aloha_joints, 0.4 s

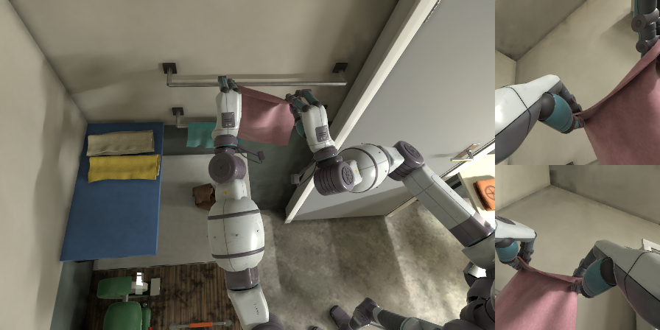R joints 104 10 -63 94 -26 -90 61, 834 63 1588, 92 -31 -25, 24 -9 97, 0, tips 21 48 154, 30 65 155, 5 61 154. L joints 111 41 -72 71 24 3 63, 990 180 1586, 82 -52 -26, -22 14 -97, 0, tips 22 -46 154, 31 -64 155, 6 -59 154. Torso joints 524. Base. Camera 514 572 2227, 32 -37 -87, -64 -76 8
[1.937, 0.722, -1.261, 1.242, 0.421, 0.049, 1.105, 0.00, 0.022, -0.046, 0.154, 0.031, -0.064, 0.155, 0.006, -0.059, 0.154, 1.813, 0.176, -1.091, 1.644, -0.455, -1.576, 1.060, 0.00, 0.021, 0.048, 0.154, 0.030, 0.065, 0.155, 0.005, 0.061, 0.154, 0.524, 0.000, 0.000, 0.000]

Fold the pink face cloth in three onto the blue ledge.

[1.937, 0.722, -1.262, 1.242, 0.421, 0.049, 1.105, 0.00, 0.025, -0.078, 0.141, 0.028, -0.042, 0.146, 0.006, -0.051, 0.149, 1.813, 0.176, -1.091, 1.644, -0.455, -1.576, 1.060, 0.00, 0.024, 0.078, 0.142, 0.028, 0.044, 0.147, 0.006, 0.052, 0.150, 0.524, 0.000, 0.000, 0.000]
